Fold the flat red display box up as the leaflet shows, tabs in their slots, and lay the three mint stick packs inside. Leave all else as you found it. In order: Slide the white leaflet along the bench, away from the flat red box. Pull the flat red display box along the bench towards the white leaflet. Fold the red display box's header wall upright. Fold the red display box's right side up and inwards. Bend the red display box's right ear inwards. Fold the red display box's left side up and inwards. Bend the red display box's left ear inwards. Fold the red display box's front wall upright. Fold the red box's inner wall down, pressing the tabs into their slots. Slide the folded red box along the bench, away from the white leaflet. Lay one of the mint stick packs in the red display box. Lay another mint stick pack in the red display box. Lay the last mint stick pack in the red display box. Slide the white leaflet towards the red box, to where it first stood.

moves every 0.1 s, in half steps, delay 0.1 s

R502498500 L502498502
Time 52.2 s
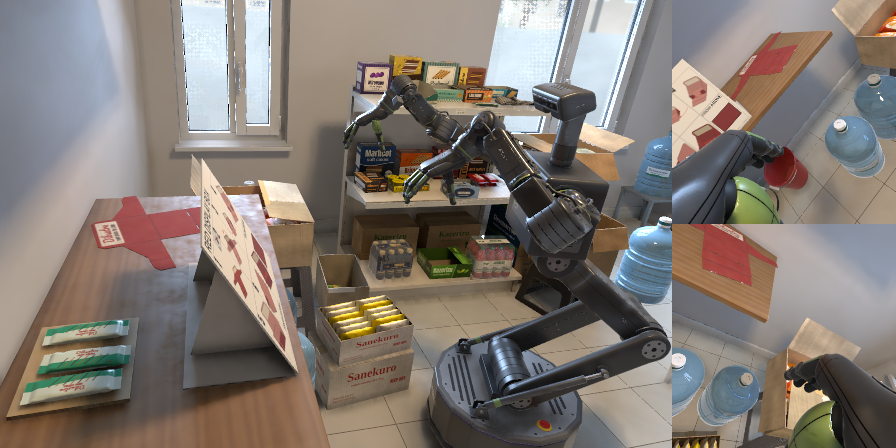C525 R531610636500600500400500508096t515488623i521606624m504606625r487607622l472604602e602601680 L568613537499600500600501493096t515512623i521394624m504394625r487393622l472396602e618598470

E497510
E490536
E482568
E475593
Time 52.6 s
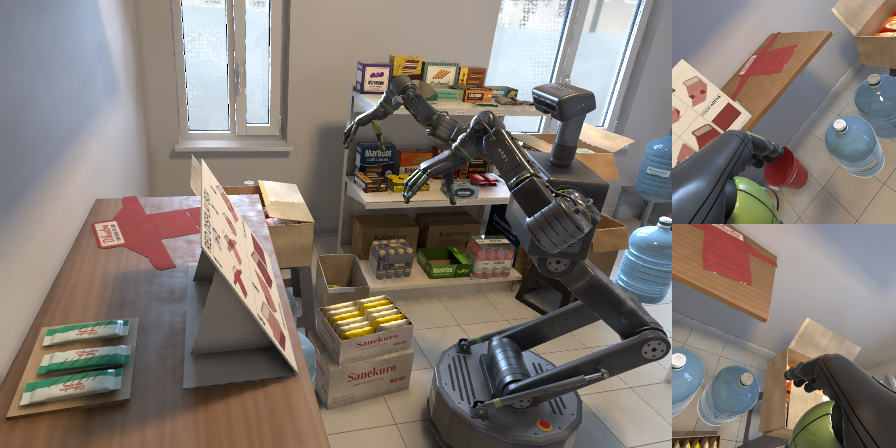C525 R531610636500600500400500508096t515488623i521606624m504606625r487607622l472604602e602601680 L568613537499600501600501493096t515512623i521394624m504394625r487393622l472396602e618598470

E474600
E478584
R502498502 E486553
hold
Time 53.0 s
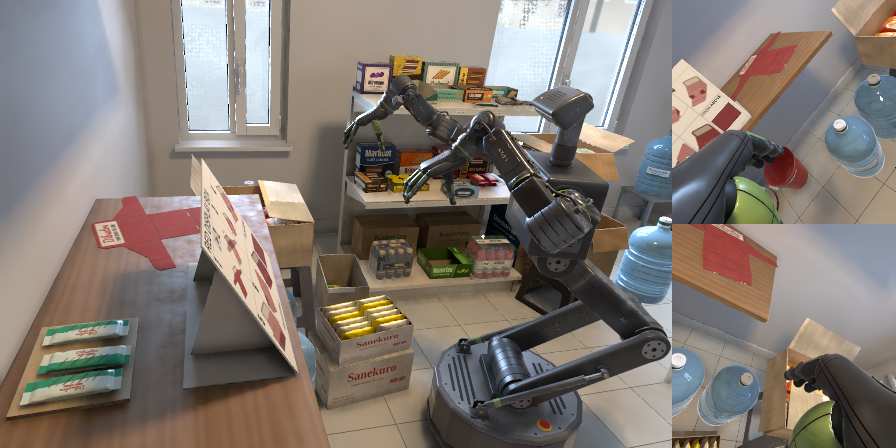C525 R531610636500600500400500508096t515488623i521606624m504606625r487607622l472604602e602601680 L568613537499600500600501493096t515512623i521394624m504394625r487393622l472396602e618598471

hold
hold
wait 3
L502496500
R502492502e500494500 L502492500e500494500
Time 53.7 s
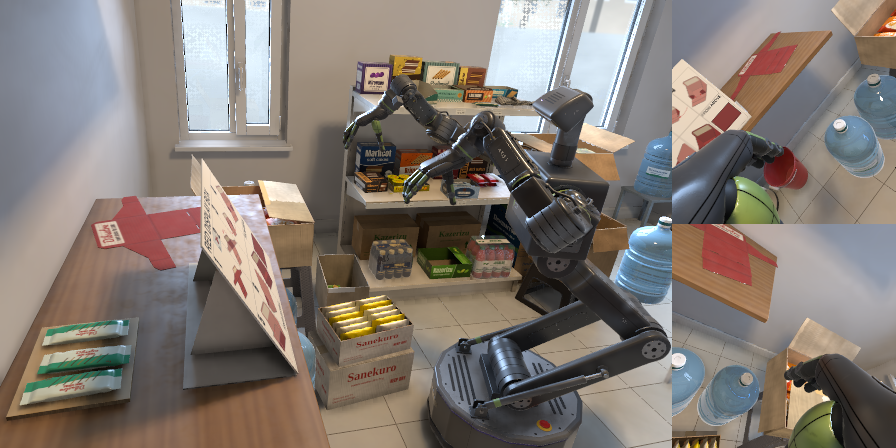C525 R531610636500600500400500508096t515488623i521606624m504606625r487607622l472604602e602601680 L568613537499600500600501493096t515512623i521394624m504394625r487393622l472396602e618598471

R502482502e500484500 L502482502e500484500
R504470502e500472500 L502470502e500472500
R504460502e500464500 L502460502e500464500
R502450500e500456496 L502452502e498458502
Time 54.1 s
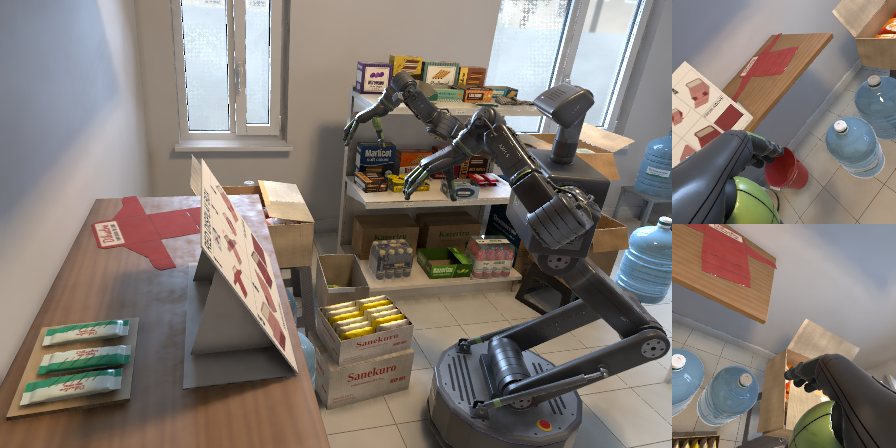C525 R531606636500600500400500508096t515488623i521606624m504606625r487607622l472604602e602597680 L568609537499600501600501493096t515512623i521394624m504394625r487393622l472396602e618595471

R502450500e500456496 L502450502e498458502
R502456500e500460498 L502454500e498460502
R502458502e500462500 L504458500e500462500
R502458502e500460500 L504458502e500462500
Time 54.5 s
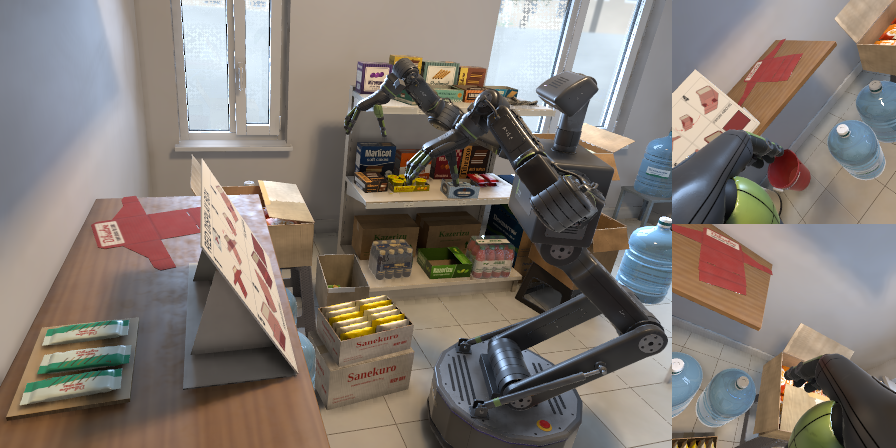C525 R531596636500600500400500508096t515488623i521606624m504606625r487607622l472604602e602588679 L568599537499600501600501493096t515512623i521394624m504394625r487393622l472396602e618586471

R502460502e500462500 L502460502e500462500
R502462502e500464500 L502462502e500464500
R502462502e498466500 L502462500e500464500
R502458502e498462500 L502458500e500462500
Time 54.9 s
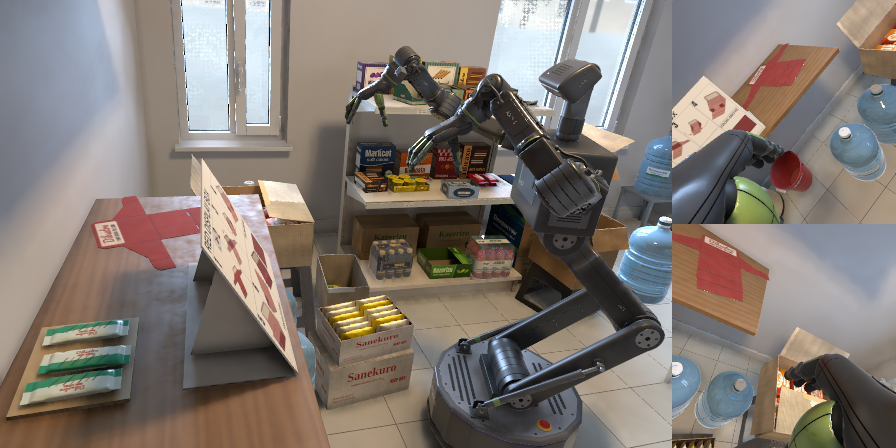C525 R531588636500600500400500508096t515488623i521606624m504606625r487607622l472604602e602580679 L568591537499600501600501493096t515512623i521394624m504394625r487393622l472396602e618577471

R504458500e500460500 L502458502e500460500
R504462500e500462500 L502462502e500462500
R502460502e500462500 L504460502e498462500
R502458502e500460500 L502456502e498460500
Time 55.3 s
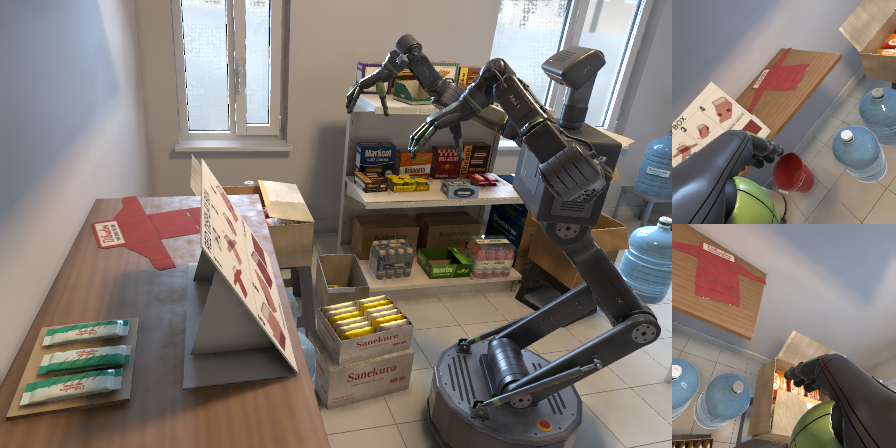C525 R531580636500600500400500508096t515488623i521606624m504606625r487607622l472604602e602571679 L568583537499600501600501493096t515512623i521394624m504394625r487393622l472396602e618569471

R502456502e500460500 L502456502e500460500
R502458502e500462500 L502460502e500462500
R502458502e500460498 L504458500e500462500
R504462500e500464500 L502462500e500464500
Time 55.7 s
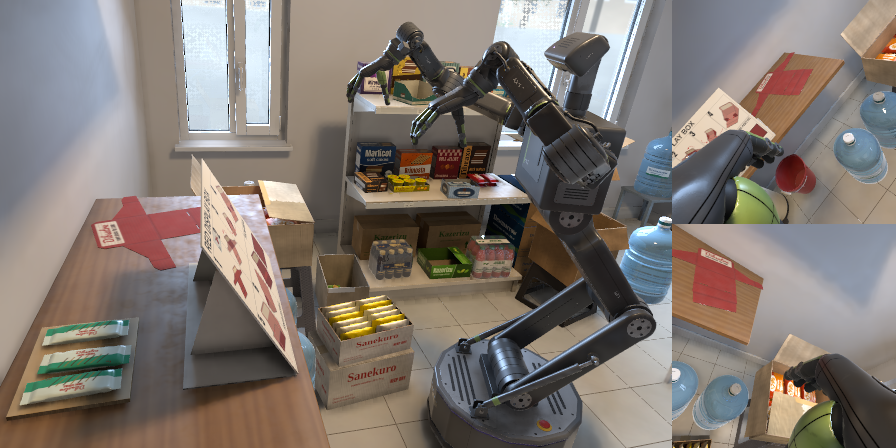C525 R531571636500600500400500508096t515488623i521606624m504606625r487607622l472604602e602562679 L568574537499600501600501493096t515512623i521394624m504394625r487393622l472396602e618560471

R504462500e498464500 L502462502e498464500
R502460502e498462500 L502460502e498460500
R502464502e500462502 L502462502e500460498
R502474502e500472504 L504472502e502468498
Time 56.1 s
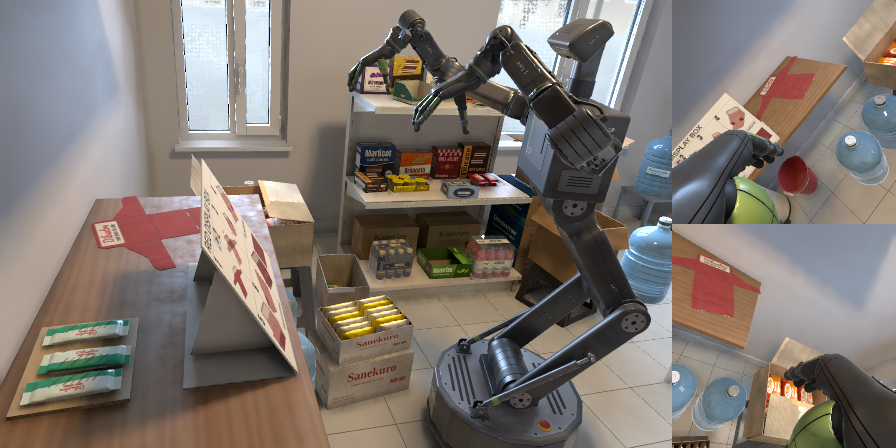C525 R531562636500600500400500508096t515488623i521606624m504606625r487607622l472604602e602554679 L568566537499600501600501493096t515512623i521394624m504394625r487393622l472396602e618552471

R504484502e500484502 L504484502e500482498
hold
hold
hold
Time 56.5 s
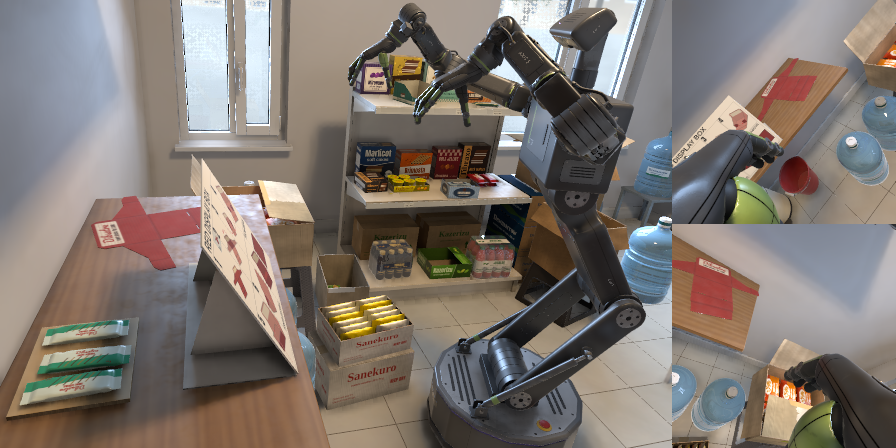C525 R531559636500600500400500508096t515488623i521606624m504606625r487607622l472604602e602550680 L568562537499600500600501493096t515512623i521394624m504394625r487393622l472396602e618547470

hold
hold
hold
R502498498496500500500
R503500492490500501500
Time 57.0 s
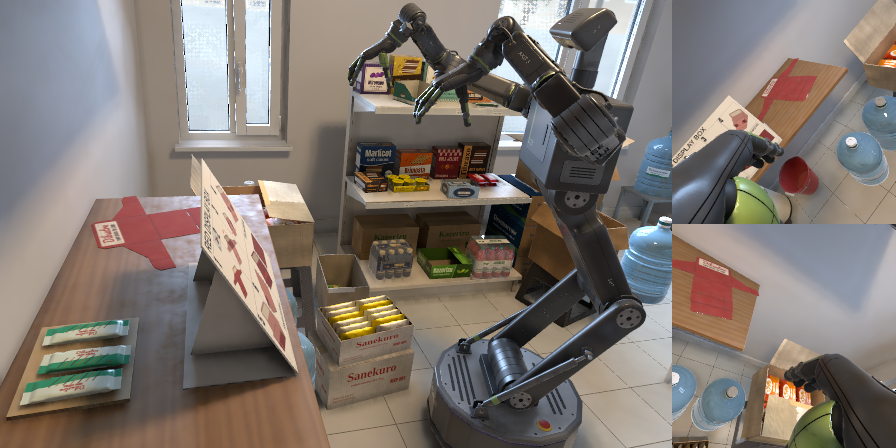C525 R531559636500600500400500508096t515488623i521606624m504606625r487607622l472604602e602550680 L568562537499600501600501493096t515512623i521394624m504394625r487393622l472396602e618547470

R503504484484502501500e502504506
R504506474478502500500e505502508
R508506467470502498500e505506512
R511506459462504497500e507510516
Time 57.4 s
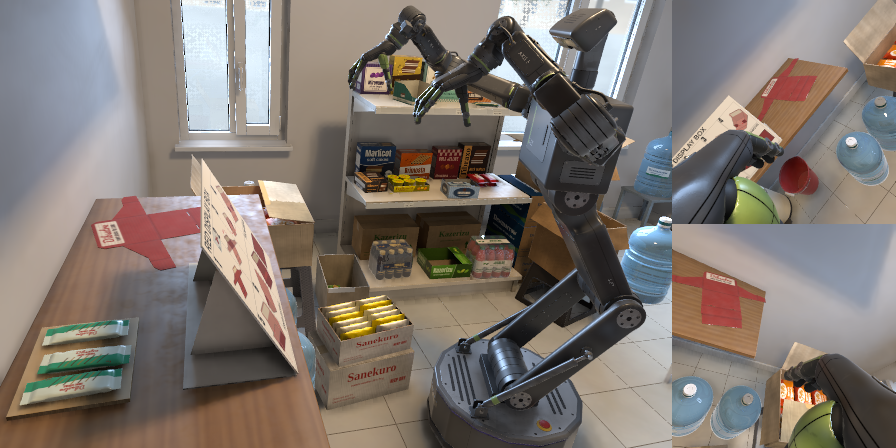C525 R531560631500599486400501509096t515488623i521606624m504606625r487607622l472604602e603551681 L568562537499600501600501493096t515512623i521394624m504394625r487393622l472396602e618547470

R515506453453506493500e507512517
R520502446447508490500e509512519
R526496442439510485500e512514523
R530492442432512477500e514516525
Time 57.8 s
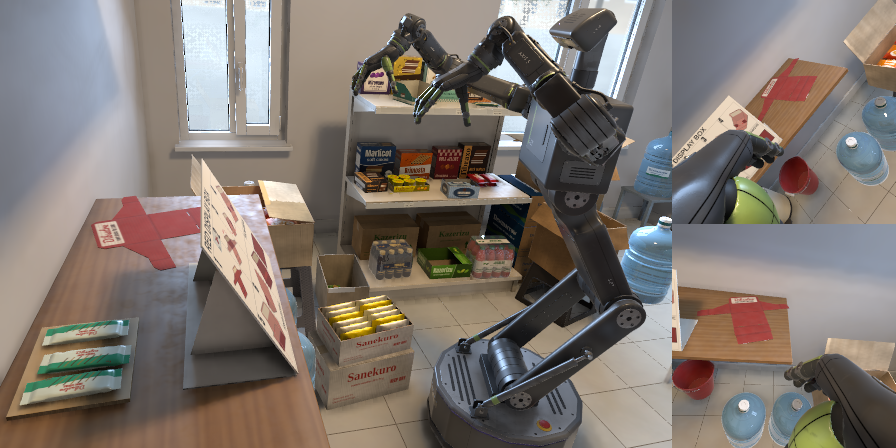C525 R534561618504588452401511512096t515488623i521606624m504606625r487607622l472604602e605553685 L568562537499600501600501493096t515512623i521394624m504394625r487393622l472396602e618547470

R534484443428516471500e516516527
R538476447423518462500e518520529
R541466453416520452500e518520529
R537458463413522442500e522520530
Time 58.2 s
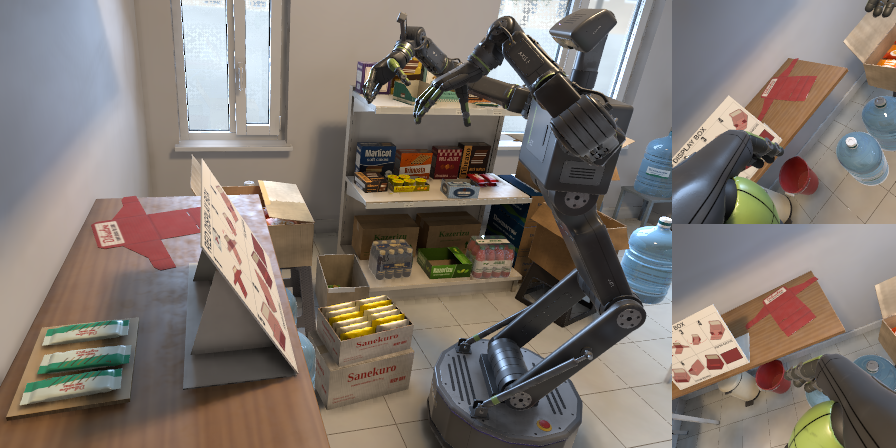C525 R542556604512547412409541509096t515488623i521606624m504606625r487607622l472604602e608556691 L568562537499600501600501493096t515512623i521394624m504394625r487393622l472396602e618548470

R532454478411524433500e524524532
R525450492410524423500e526524532
R515452507409524415500e528522532
R502460524409526407500e530524532
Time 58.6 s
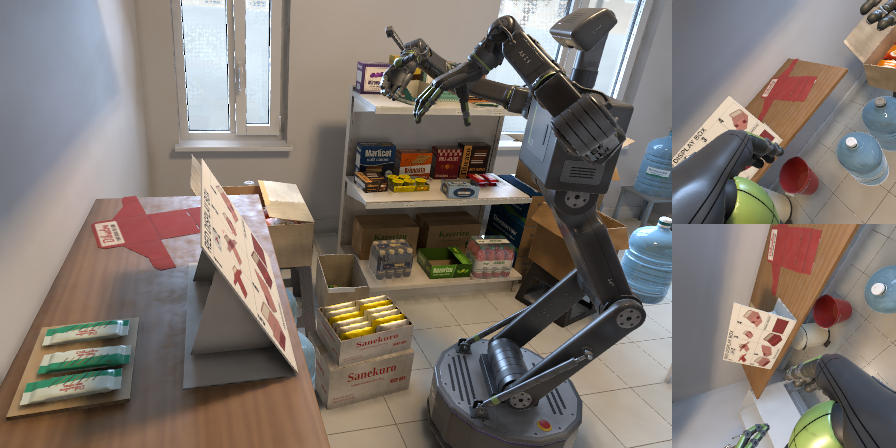C525 R547544599500478403442579482096t515488623i521606624m504606625r487607622l472604602e614561698 L568562537499600500600501493096t515512623i521394624m504394625r487393622l472396602e618547470

R491470541408526401500e532518530
R480488554408524395500e534520530
R473508564406524393500e536520527
R471528572408526391500e534518526
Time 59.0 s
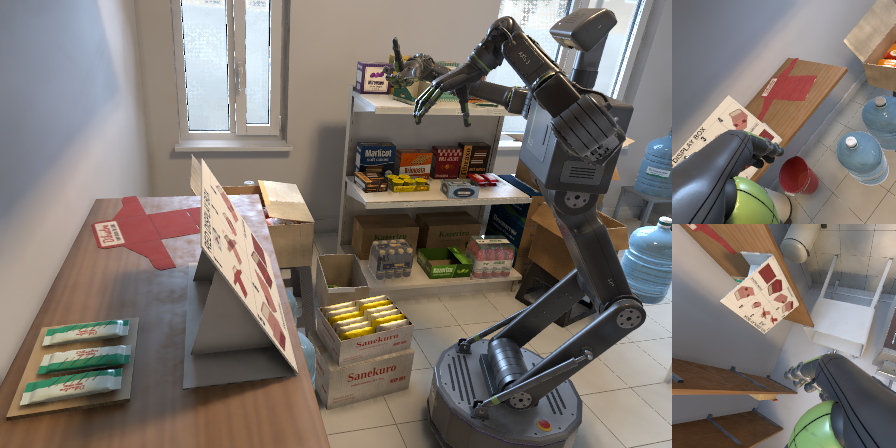C525 R542538610448439440496572431096t515488623i521606624m504606625r487607622l472604602e621565705 L568562537499600500600501493096t515512623i521394624m504394625r487393622l472396602e618548470

R472554576410526390500
R478570578408528393500
R486592577410530394500
R499606572414534398500
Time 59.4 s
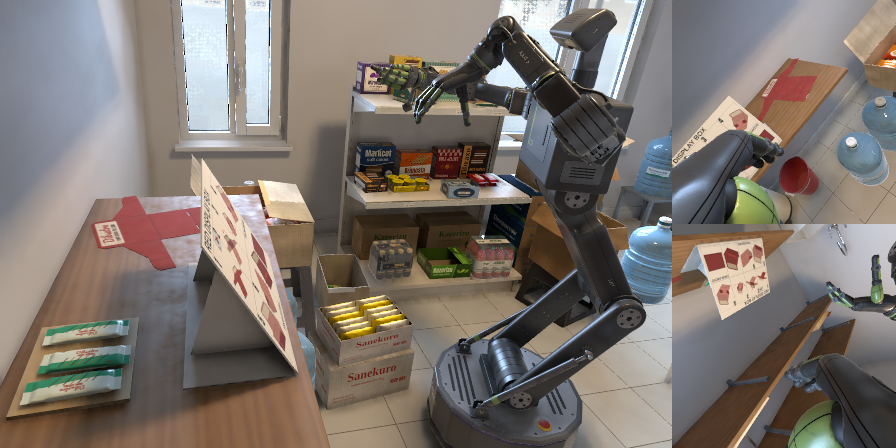C525 R534552628403478488511504401096t515488623i521606624m504606625r487607622l472604602e629568711 L568562537499600500600501493096t515512623i521394624m504394625r487393622l472396602e618547470

R515614565419536404500
R528618558423538410500
R540618551427542413500e533506516
R551614544436544419500e531498514
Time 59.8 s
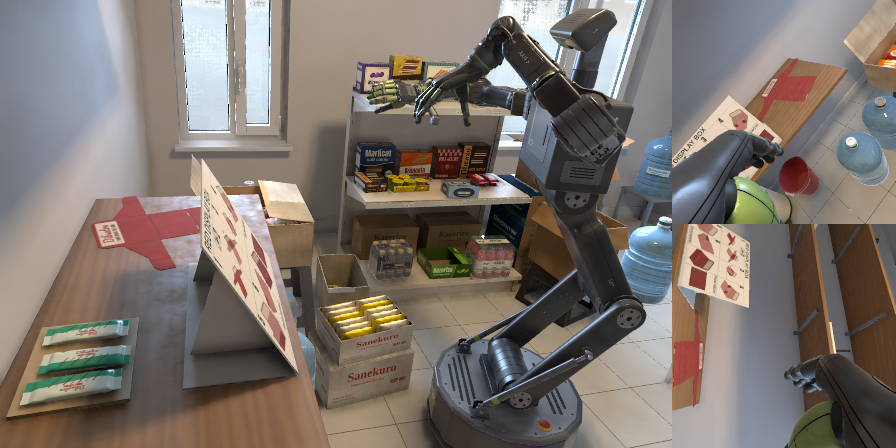C525 R538580643412547507468452418096t515488623i521606624m504606625r487607622l472604602e638571715 L568562537499600500600501493096t515512623i521394624m504394625r487393622l472396602e618547470

R561606538444544426500
R568596529451542433500
R570584525457542439500
R568572519466540446500
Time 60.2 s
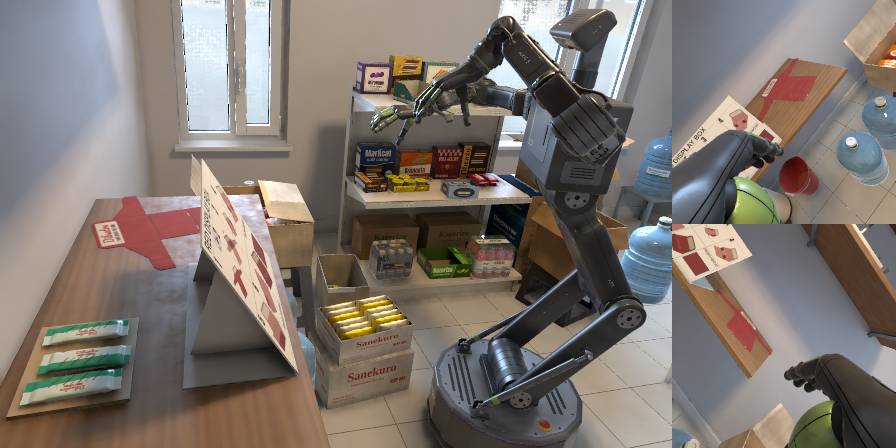C525 R552605650451587500421456458096t515488623i521606624m504606625r487607622l472604602e645572718 L568562537499600500600501493096t515512623i521394624m504394625r487393622l472396602e618548471

R563560515472534454500
R559548512477530460500e516496505
R549536508483526467500e510494503
R538526505488520477500e508494503
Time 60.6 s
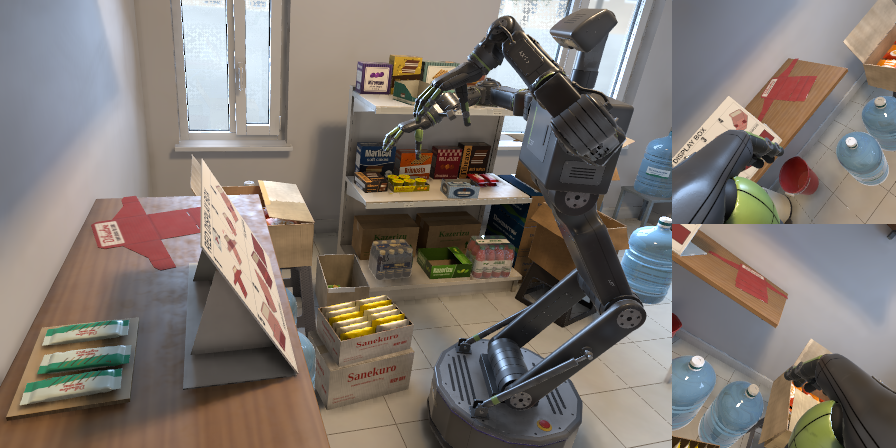C525 R567618653481598489403480487096t515488623i521606624m504606625r487607622l472604602e650572719 L568562537499600500600501493096t515512623i521394624m504394625r487393622l472396602e618547471

R528518504493512483500e506498502
R516508503497506490500
hold
R502498498500500500500
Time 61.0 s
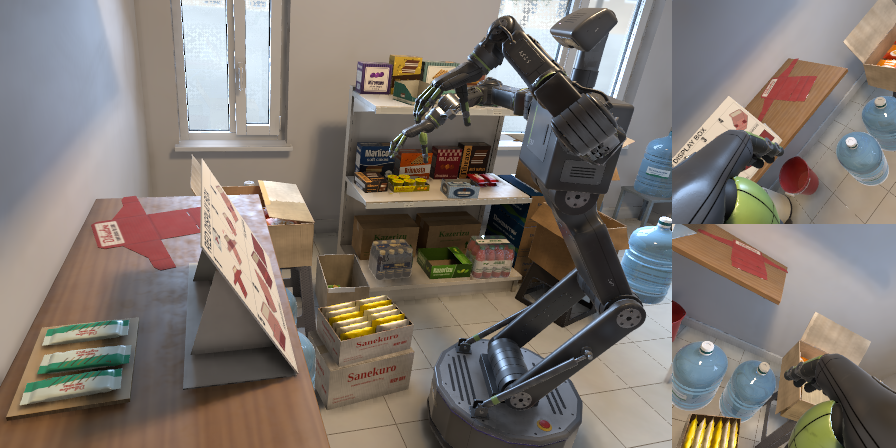C525 R572622654491599486401490496096t515488623i521606624m504606625r487607622l472604602e651572720 L568562537499600500600501493096t515512623i521394624m504394625r487393622l472396602e618547470

R502498498
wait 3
R502496500
R504496500
hold
hold
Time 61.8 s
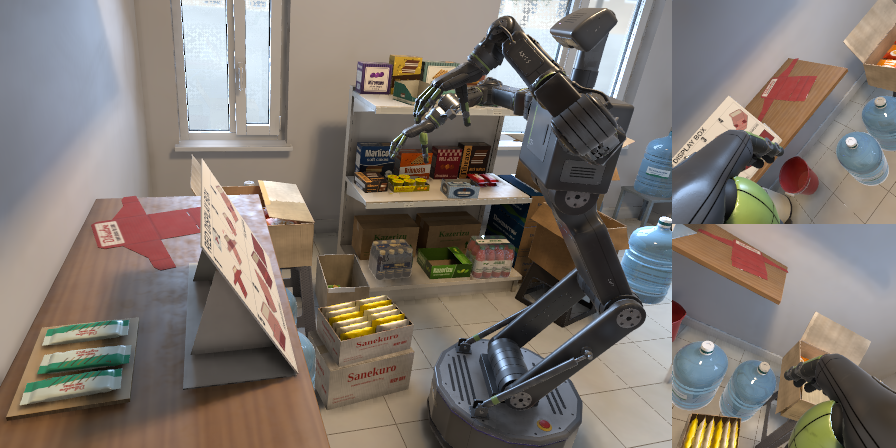C525 R572621654491599486401490496096t515488623i521606624m504606625r487607622l472604602e651572720 L568562537499600500600501493096t515512623i521394624m504394625r487393622l472396602e618547470

hold
B502501501
B507503503
R500498498 B514506505
B521509507
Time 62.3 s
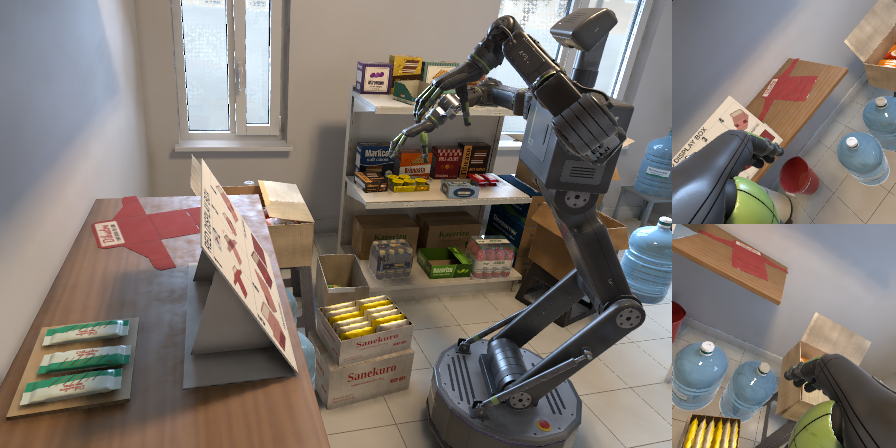C525 R571621653491599486401490496096t515488623i521606624m504606625r487607622l472604602e650572719 L568562537499600500600501493096t515512623i521394624m504394625r487393622l472396602e617547470

B528513510
B534516513
B539518515
B544520517
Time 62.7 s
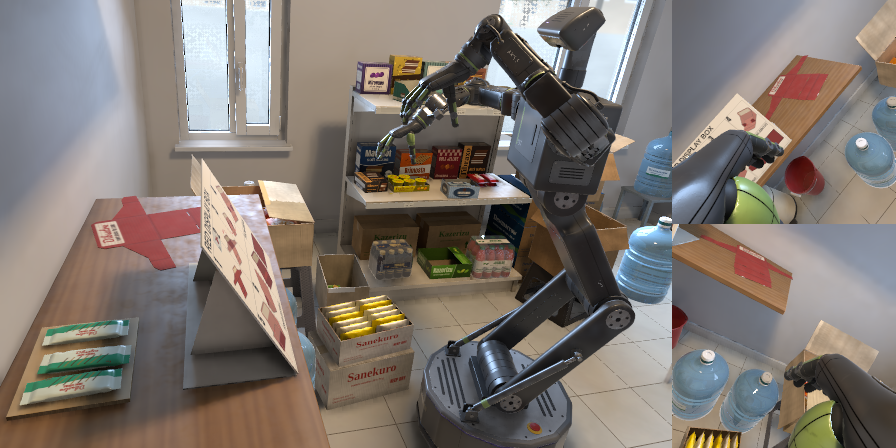C525 R557621646491599485401490493096t515488623i521606624m504606625r487607622l472604602e634572714 L557562529499600500600501496096t515512623i521394624m504394625r487393622l472396602e609547464

B549522519
B552524520
B555526521
B558527521
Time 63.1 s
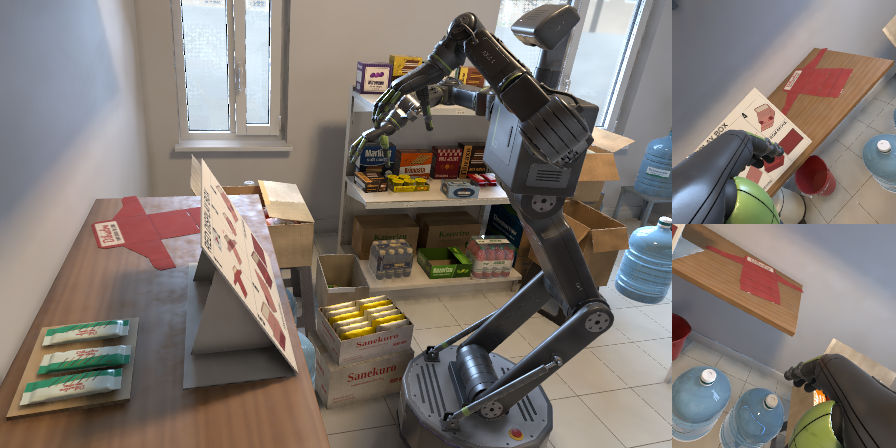C525 R533621631492599485401490487096t515488623i521606624m504606625r487607622l472604602e606572704 L539562515499600500600501502096t515512623i521394624m504394625r487393622l472396602e595547452

B560527522
B560528523
B560528523
B559527522
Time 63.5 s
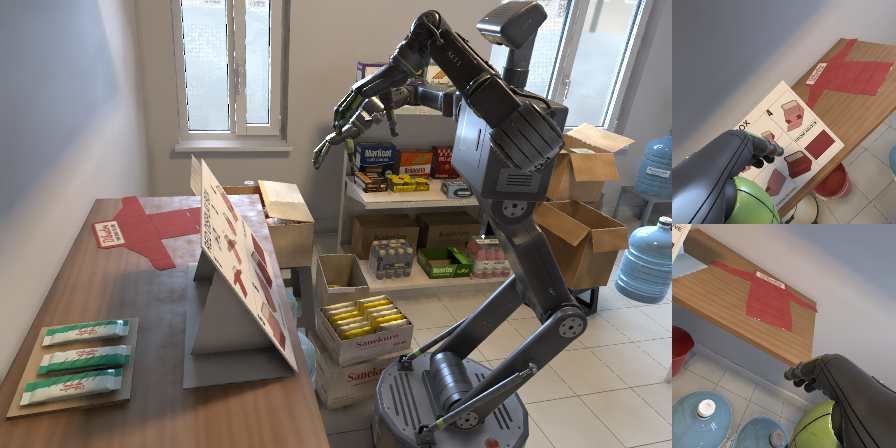C525 R504622611493599485402490481096t515488623i521606624m504606625r487607622l472604602e572572688 L518562495499600500600501509096t515512623i521394624m504394625r487393622l472396602e578547437

B557526522
B554525521
B551524519
B547522518
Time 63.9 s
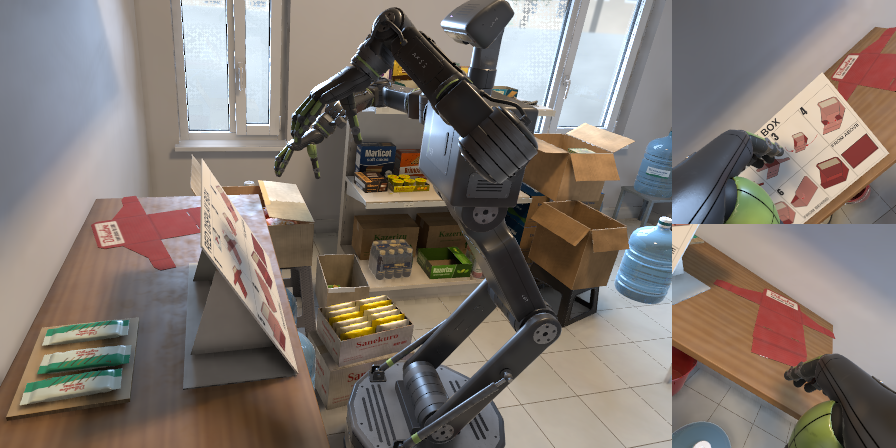C525 R477622590494599484404490474096t515488623i521606624m504606625r487607622l472604602e540572671 L499562475499600500599501515096t515512623i521394624m504394625r487393622l472396602e562547421

B543520516
B538517514
B532514512
B525511510
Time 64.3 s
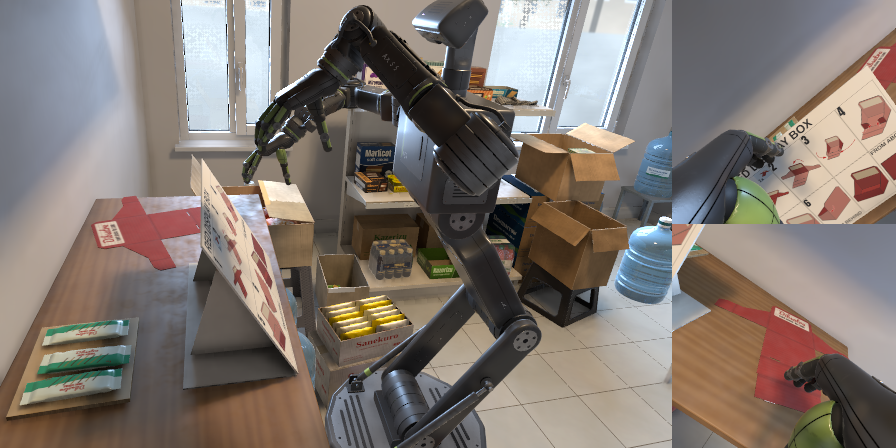C525 R458621572495599484405490470096t515488623i521606624m504606625r487607622l472604602e517572657 L485562459499600500598501520096t515512623i521394624m504394625r487393622l472396602e551547408

B518509507
B512506504
hold
hold
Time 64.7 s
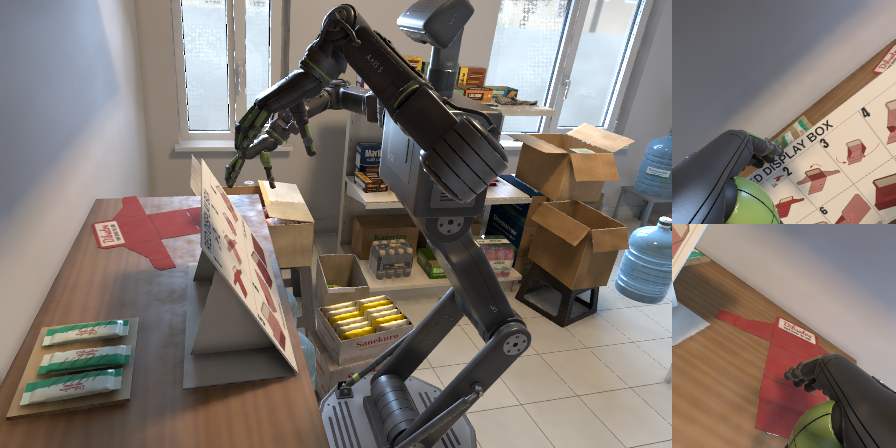C525 R449621564495599484406490467096t515488623i521606624m504606625r487607622l472604602e507572650 L479562451499600500598501522096t515512623i521394624m504394625r487393622l472396602e547547402

hold
hold
hold
hold
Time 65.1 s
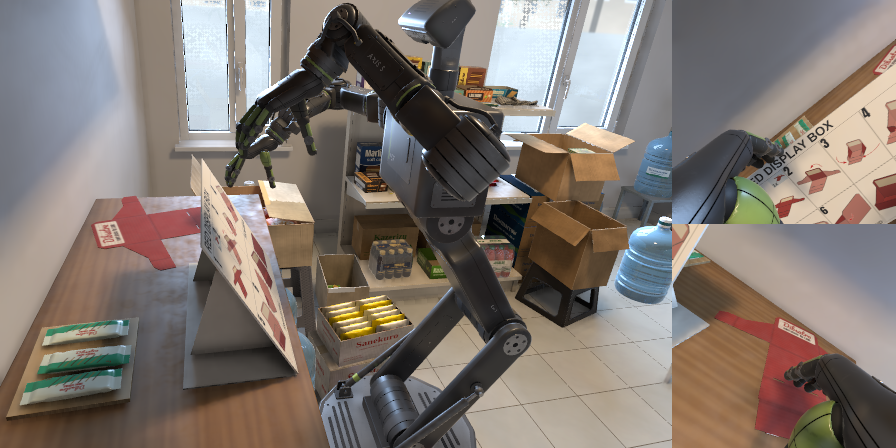C525 R450621564495599484406490468096t515488623i521606624m504606625r487607622l472604602e506572650 L480562452499600500598501522096t515512623i521394624m504394625r487393622l472396602e546547402

hold
hold
hold
hold
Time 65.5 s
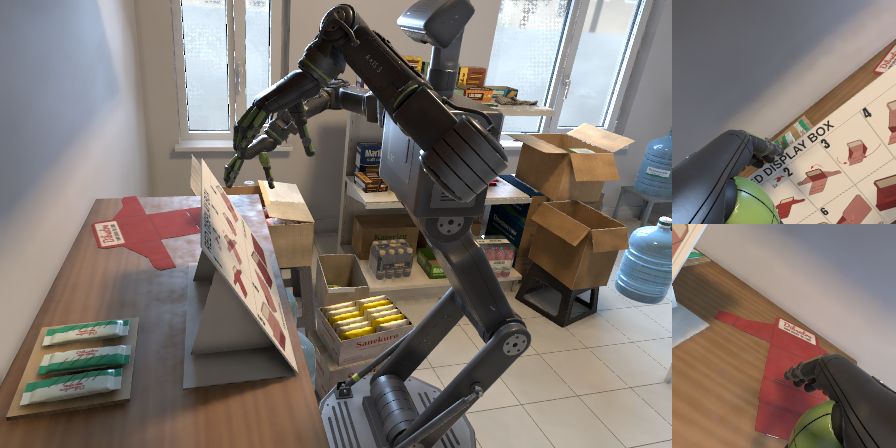C525 R449621564495599484406490467096t515488623i521606624m504606625r487607622l472604602e506572650 L479562451499600500598501522096t515512623i521394624m504394625r487393622l472396602e546547402

hold
Lr500501500
Li501500500m501500500r500518501l500505503
Li502500500r500547490l503533506
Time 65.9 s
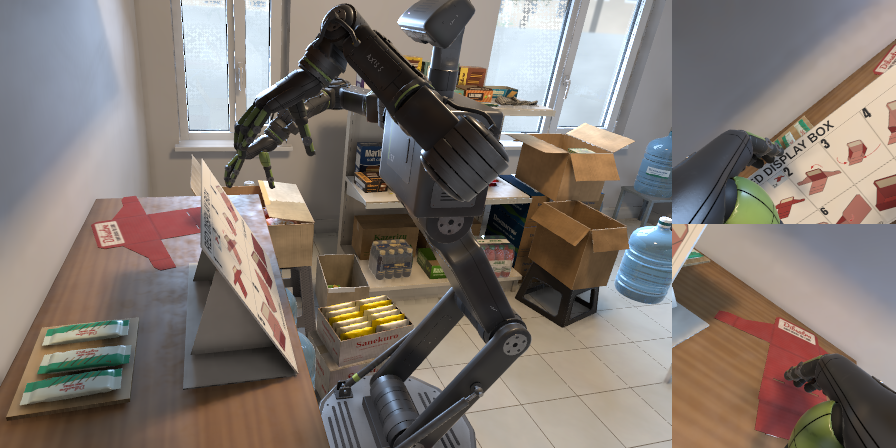C525 R449621564495599484406490467096t515488623i521606624m504606625r487607622l472604602e506572650 L479562451499600500598501522096t515512623i521394624m504394625r487394622l472396602e546547402

Li502500500m502500500r502562461l507560489
Lr503543450l507556460
Lr502517459l502528455
Ll501504470
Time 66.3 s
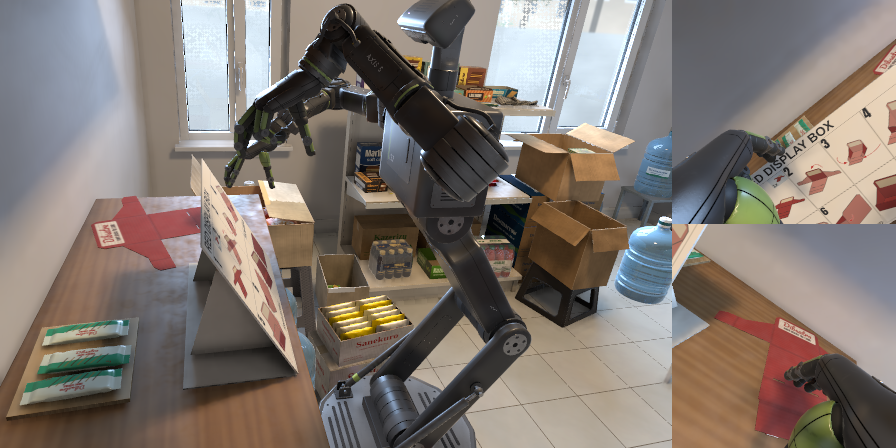C525 R449621564495599484406490467096t515488623i521606624m504606625r487607622l472604602e506572650 L479562451499600500598501522096t515512623i523394624m506394625r490459578l478462579e546547402

Ll500499490
L500500500t500497501i501502501m500503500r500500497l501500496
L479510503500500498500t500495501i500505501
L456520507501500496500t500497501i500505501m500503500
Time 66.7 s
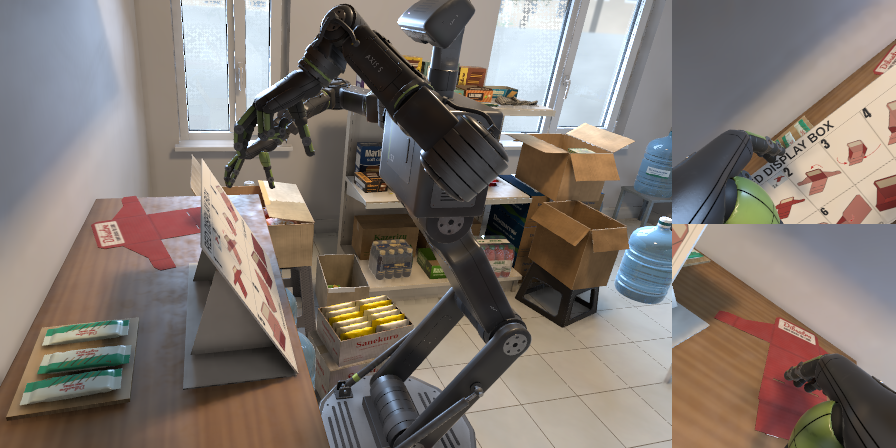C525 R449621564495599484406490467096t515488623i521606624m504606625r487607622l472604602e506572650 L478562451499600500598501522096t515511623i524395625m506395625r490460567l479461560e546547402

L443526508501498494500t500497501i500503501m500503500
L441526507501498494500t500492502i500505501m500506500r500499498l500500498
L441526507501500494500t500495500i500504500r500499500l500499500
L443526506501500496500t500498500i500499500m500501500l500500501
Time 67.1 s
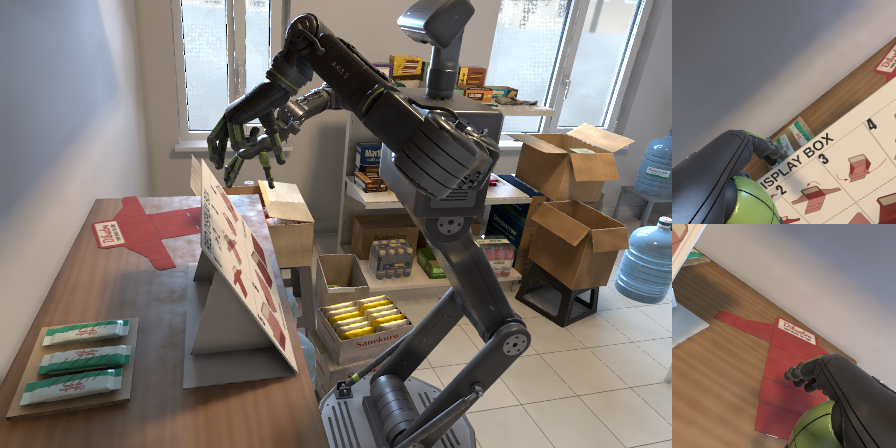C525 R449622564495599484406490467096t515488623i521606624m504606625r487607622l472604602e506572650 L466568453504600501597496523087t515504625i523403626m506401625r490460565l479461559e538548405

L445526506501498496500t500495500i500501500m500503500r500500499l500500499
L445524506501498496500t500498499i500502499m500505500r500501500l500501500
L449524507501498496500t500498499i500508499e464500523
L456524507501500494500t500499499i500508499m500505500r500500501l500500501
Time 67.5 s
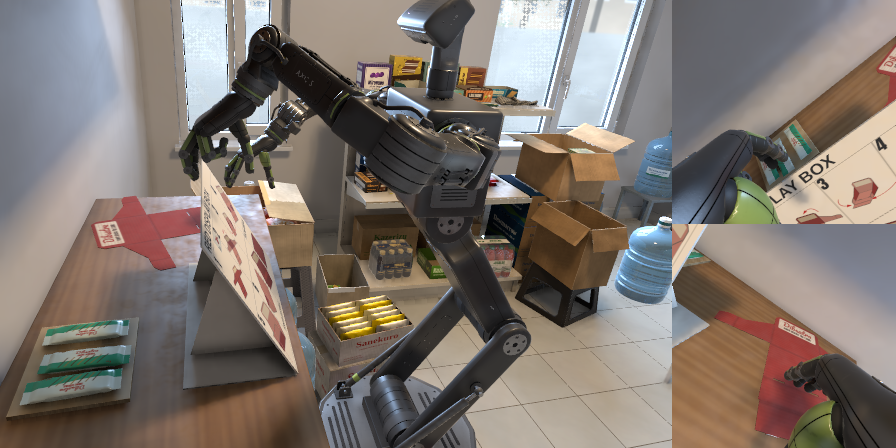C525 R449621564495599484406490467096t515488623i521606624m504606625r487607622l472604602e506572650 L453574454509600502597491524080t515500625i523405626m506405625r490460565l478461559e528549410

L468522505501500494500t500495500i500504500m500505500
L481520504501500494500t500494500i500505500m500505500
L489518502501500494500t500494500i500505500m500505500
L496518501502500492500t500495500m500505500
